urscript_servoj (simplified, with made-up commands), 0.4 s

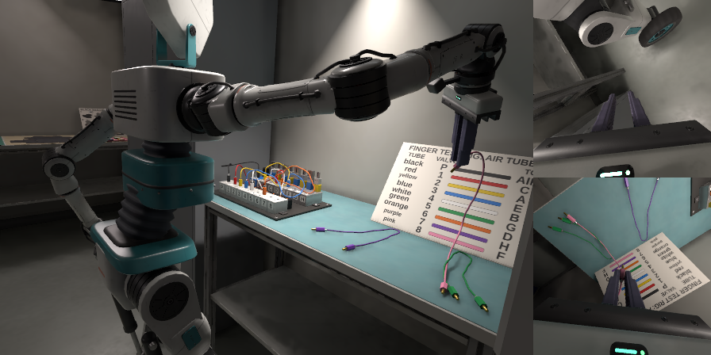R joints 125 78 -104 68 100 -89 30, 498 -585 1117, 40 11 -91, 56 76 34, 12. L joints -52 17 11 74 113 -27 -30, 63 372 513, 49 -19 -85, -77 36 -52, 30. Torso joints 374. Base. Camera -325 -834 1207, 65 73 -21, 75 -65 5
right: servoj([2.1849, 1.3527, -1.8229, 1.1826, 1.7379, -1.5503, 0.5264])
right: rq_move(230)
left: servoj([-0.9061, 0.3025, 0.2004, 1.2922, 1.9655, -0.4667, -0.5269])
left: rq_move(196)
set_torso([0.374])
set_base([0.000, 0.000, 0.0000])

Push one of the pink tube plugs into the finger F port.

right: servoj([2.2713, 1.3568, -1.7402, 1.2309, 1.6808, -1.6174, 0.8752])
right: rq_move(254)
left: servoj([-0.9056, 0.3015, 0.2014, 1.2913, 1.9661, -0.4677, -0.5289])
set_base([0.000, 0.000, 0.0001])
